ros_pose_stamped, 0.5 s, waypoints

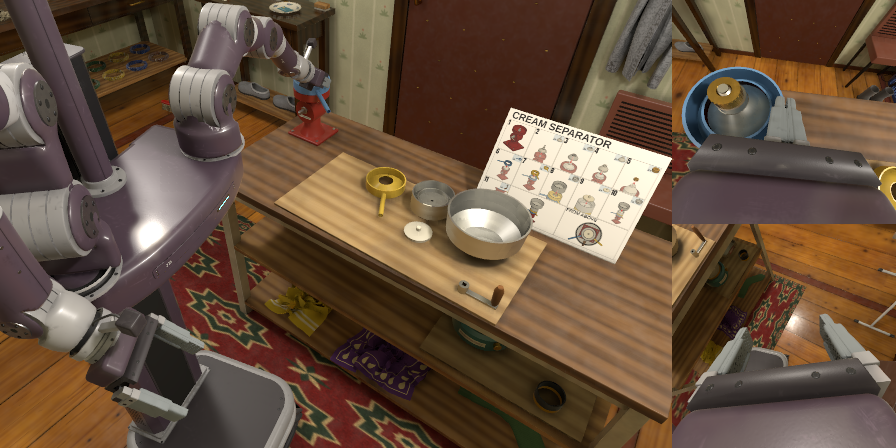R 267 -252 309, 64 24 -73, 35 -94 0, 94. L 32 859 222, 20 79 -58, 96 -28 -6, 2. Base. Camera 591 -501 933, -26 69 -68, 93 36 1
right_pose: {position: {x: 0.2668, y: -0.2521, z: 0.3094}, orientation: {x: -0.915, y: -0.167, z: -0.361, w: 0.066}}
right_gripper: {position: 0.0940}
left_pose: {position: {x: 0.0322, y: 0.8591, z: 0.2215}, orientation: {x: -0.721, y: -0.520, z: -0.350, w: 0.295}}
left_gripper: {position: 0.0021}
base: {forward: 0.0000, left: 0.0000, turn_left: 0.000}

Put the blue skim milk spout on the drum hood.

right_pose: {position: {x: 0.2666, y: -0.2516, z: 0.3097}, orientation: {x: -0.915, y: -0.167, z: -0.361, w: 0.065}}
left_pose: {position: {x: 0.0291, y: 0.8602, z: 0.2196}, orientation: {x: -0.713, y: -0.533, z: -0.365, w: 0.273}}
left_gripper: {position: 0.0000}
base: {forward: -0.0010, left: 0.0003, turn_left: 0.000}
